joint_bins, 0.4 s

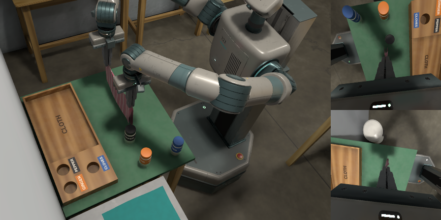R joints 116 40 -104 101 -70 89 -31, 592 -221 162, 0 0 -100, -100 2 0, 2. L joints 124 12 -116 90 124 -75 155, 597 10 162, 0 0 -100, 100 -1 0, 2. Torso joints 553. Camera 966 669 1212, -37 -45 -81, -86 49 13

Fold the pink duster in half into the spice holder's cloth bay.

128 128 128 128 128 129 128 0 128 128 128 128 128 127 128 0 128
